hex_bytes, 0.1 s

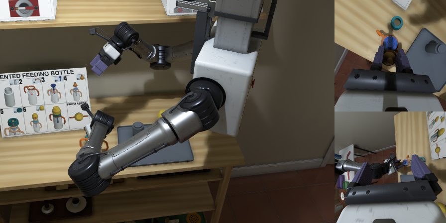R -236 800 1159, -66 62 -43, -23 37 90, 94. L -253 1076 1077, -31 82 48, 84 0 54, 31. Base. Camera 1253, 3 66 75, 100 -5 0

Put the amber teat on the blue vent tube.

800800800800800800000834802834800800800FDA800800800
